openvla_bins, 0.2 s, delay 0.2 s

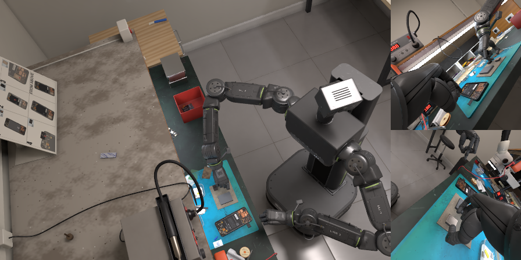R 142 253 1742, 16 50 85, 33 79 -52, 18, tips 14 18 91, 14 61 91, 5 36 62, -8 34 55, -18 32 50. L 290 376 1576, -48 36 80, 87 35 36, 0, tips 18 -37 68, 15 -38 104, 5 -37 63, -8 -34 56, -19 -32 50. Base. Camera 1657, -16 -50 -85

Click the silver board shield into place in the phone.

128 128 128 128 128 128 32 128 128 128 128 126 128 128 128 128 128 128 128 128 128 128 128 128 128 128 128 128 0 128 128 128 128 128 128 128 128 128 128 128 128 128 128 128 128 128 128
